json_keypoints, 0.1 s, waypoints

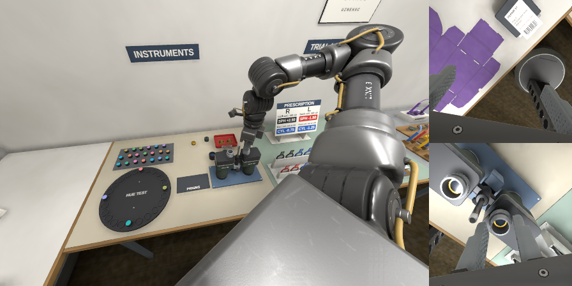R 349 -413 1039, 0 0 -100, 44 -90 0, 33. L 372 529 1269, 0 0 -100, 0 -100 0, 110. Base. Head -39 44. Camera 114 -52 1463, 56 -45 -70, -63 -78 0
{"right": {"points": [349.2, -413.2, 1158.6, 337.7, -389.6, 1038.6, 360.8, -436.8, 1038.5]}, "left": {"points": [371.6, 528.7, 1388.9, 371.7, 463.7, 1268.9, 371.7, 593.7, 1268.9]}, "base": [0.0, 0.0, 0.000], "head": [-0.679, 0.769]}

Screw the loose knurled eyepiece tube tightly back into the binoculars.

{"right": {"points": [349.2, -413.0, 1157.5, 324.4, -404.3, 1037.6, 374.1, -421.5, 1037.5]}, "left": {"points": [371.4, 529.3, 1388.8, 371.4, 464.3, 1268.9, 371.4, 594.3, 1268.8]}, "head": [-0.670, 0.769]}
